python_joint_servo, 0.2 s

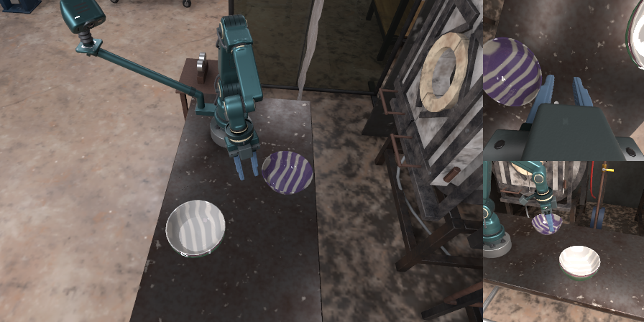R joints -19 7 113 9 52 -6, 251 78 760, 10 17 -98, 36 -92 -13, 30. Camera 742 97 1480, -59 -5 -80, -9 100 1
arm.servo_j([-0.340, 0.121, 1.965, 0.164, 0.905, -0.112])
arm.gripper.move(0.030)

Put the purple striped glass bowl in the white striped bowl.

arm.servo_j([-0.315, -0.040, 2.259, 0.458, 0.714, -0.111])
